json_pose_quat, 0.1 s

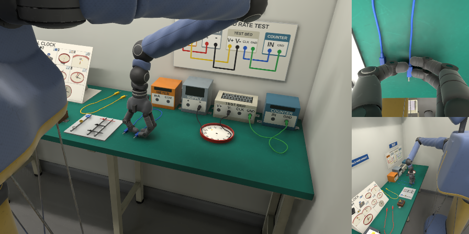R 513 -270 8, -5 1 -100, -19 -98 0, 3, tips 0 -15 158, 15 8 160, -15 13 160. Base. Camera -487 -603 660, 87 15 -47, 19 -98 4
{"arm": {"position": [0.513, -0.270, 0.008], "rotation": [0.004, -0.995, 0.093, 0.025], "gripper": 0.003, "thumb": [0.000, -0.015, 0.158], "index": [0.015, 0.008, 0.160], "middle": [-0.015, 0.013, 0.160]}, "base": [0.000, 0.000, 0.000]}

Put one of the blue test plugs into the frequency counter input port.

{"arm": {"position": [0.520, -0.276, 0.042], "rotation": [0.005, -0.991, 0.132, 0.026], "gripper": 0.000, "thumb": [0.000, -0.001, 0.150], "index": [0.015, -0.005, 0.153], "middle": [-0.015, 0.000, 0.153]}}
